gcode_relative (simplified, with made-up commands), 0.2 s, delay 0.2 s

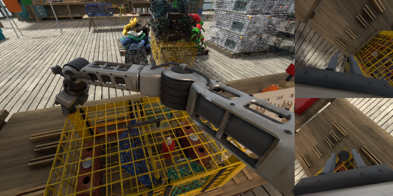R 545 193 991, 25 45 -86, 88 -48 0, 48. L 290 400 1070, 0 0 -100, 50 -87 0, 32. Base. Head -13 40. Camera 123 -19 1346, 75 -17 -64, -23 -97 0

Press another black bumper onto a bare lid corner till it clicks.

T1 G91 G1 X-5.1 Y-13.1 Z32.1 A-0.3 B0.5 C-0.2 S48.5
